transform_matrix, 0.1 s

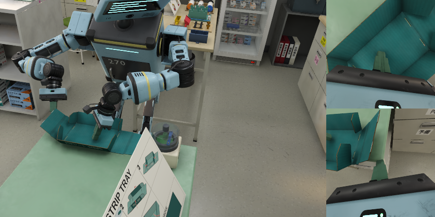R 544 -204 26, 66 24 -71, 33 -94 -1, 0. L 628 27 22, 23 -30 -93, -81 -59 -1, 0. Base. Camera 1519 444 824, -82 -13 -56, -20 98 6
right matrix: 0.673 0.334 0.660 0.544 0.233 -0.943 0.239 -0.204 0.701 -0.007 -0.713 0.026; gripper: 0.000
left matrix: 0.547 -0.805 0.229 0.628 -0.747 -0.593 -0.299 0.027 0.377 -0.008 -0.926 0.022; gripper: 0.000
base: 0.000 0.000 0.000

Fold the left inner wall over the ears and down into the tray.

right matrix: 0.674 0.333 0.660 0.543 0.233 -0.943 0.238 -0.204 0.701 -0.007 -0.713 0.023
left matrix: 0.459 -0.872 0.171 0.628 -0.833 -0.489 -0.258 0.025 0.309 -0.024 -0.951 0.053; gripper: 0.040
